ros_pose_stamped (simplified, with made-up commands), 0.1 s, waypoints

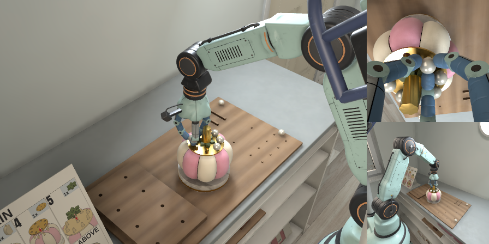R 471 52 160, -1 0 -100, 74 -68 -1, 17, tips 0 -17 147, 15 7 146, -13 8 146. Base. Camera -87 742 970, 50 -58 -65, -75 -67 2
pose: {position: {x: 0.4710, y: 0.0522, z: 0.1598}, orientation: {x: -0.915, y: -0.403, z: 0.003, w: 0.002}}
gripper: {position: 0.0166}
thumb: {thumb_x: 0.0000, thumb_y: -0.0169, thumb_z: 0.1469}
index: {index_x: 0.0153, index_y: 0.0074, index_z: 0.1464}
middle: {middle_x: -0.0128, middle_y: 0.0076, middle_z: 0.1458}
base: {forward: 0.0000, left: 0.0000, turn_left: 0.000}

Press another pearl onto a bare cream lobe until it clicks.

pose: {position: {x: 0.4714, y: 0.0522, z: 0.1618}, orientation: {x: -0.915, y: -0.403, z: 0.003, w: 0.003}}
gripper: {position: 0.0261}
thumb: {thumb_x: 0.0000, thumb_y: -0.0204, thumb_z: 0.1468}
index: {index_x: 0.0188, index_y: 0.0099, index_z: 0.1464}
middle: {middle_x: -0.0179, middle_y: 0.0097, middle_z: 0.1459}
base: {forward: 0.0004, left: -0.0006, turn_left: 0.000}
